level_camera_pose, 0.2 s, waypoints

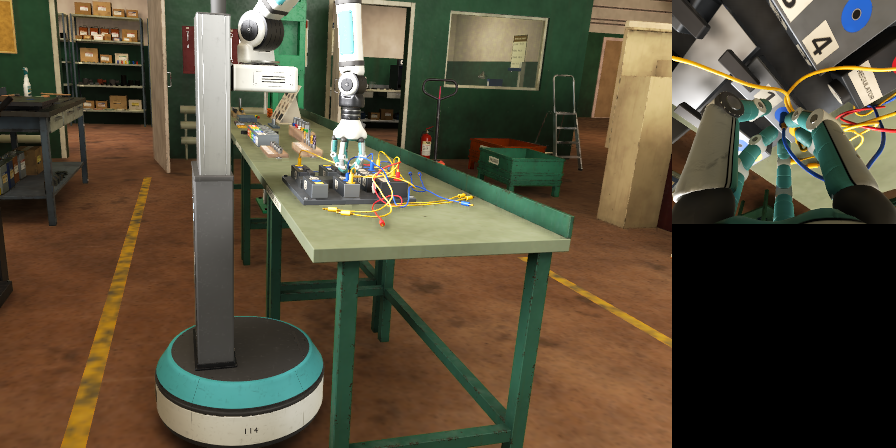R 51 298 1751, 0 100 0, 21 0 -98, 40, tips 0 -37 147, 15 -5 147, 14 18 146, -14 19 146, -15 -5 147. Base. Camera 1259, 1 26 96, 100 -4 0
R513575688500600500521500402040t500500500i500500500m500500500r500500500l500500500 B500500500

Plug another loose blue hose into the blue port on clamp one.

R513564689500600500521500402041t500499500i500500501m501502501l501500501
